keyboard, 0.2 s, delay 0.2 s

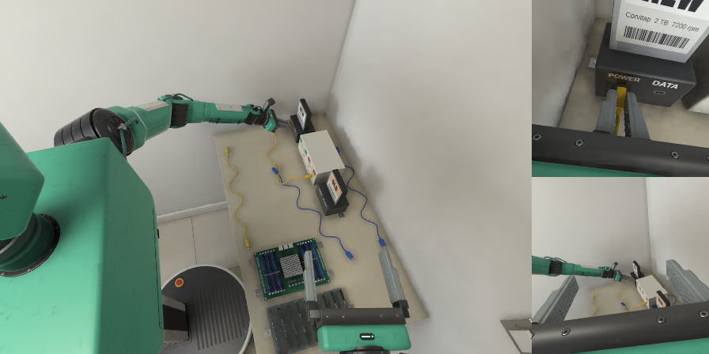R 129 424 105, -1 7 100, 100 -1 1, 110. L 102 974 895, 82 53 20, 24 -1 -97, 11. Base. Camera 1019, 0 85 52, 100 0 0

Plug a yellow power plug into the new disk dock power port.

L> f1 x11
